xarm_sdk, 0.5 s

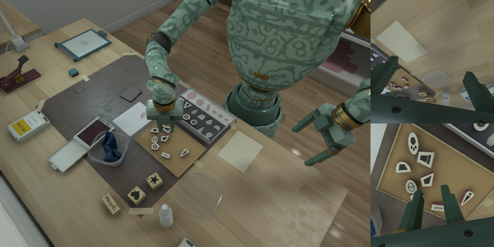R 541 -210 81, 0 0 -100, -46 89 0, 27. L 467 196 177, 21 -36 -91, 86 50 0, 100. Base. Camera 951 60 753, -54 -26 -80, -46 89 2
right.set_servo_cartesian([540.9, -210.2, 81.1, 179.8, 0.2, -152.7])
right.set_gripper_position(212)
left.set_servo_cartesian([466.6, 196.1, 176.8, 179.9, 24.4, 120.1])
left.set_gripper_position(775)
base.move(0.0, 0.0, 0.0)

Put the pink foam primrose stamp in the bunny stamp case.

right.set_servo_cartesian([585.1, -231.7, 46.4, 180.4, 0.4, -146.0])
left.set_servo_cartesian([466.8, 196.1, 176.9, 179.9, 24.4, 120.1])
base.move(0.0, -0.1, 0.0)
